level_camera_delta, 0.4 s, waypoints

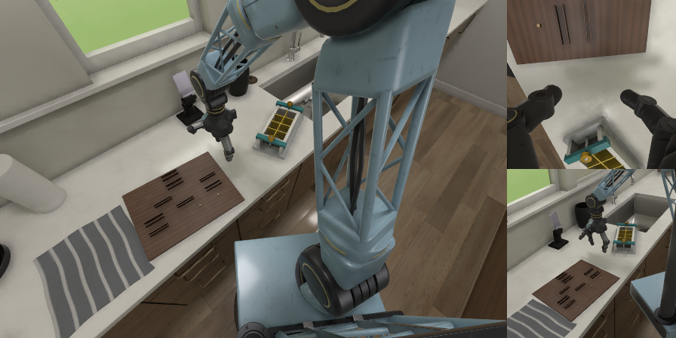R -116 614 513, 0 100 1, -46 0 89, 79, tips 0 -52 176, 30 125 157, 0 50 178, -30 122 159. Camera 1675, 0 83 56, 100 0 0

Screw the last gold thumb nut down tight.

R419582412500483500501t500500500i500500500m500500500r500503497
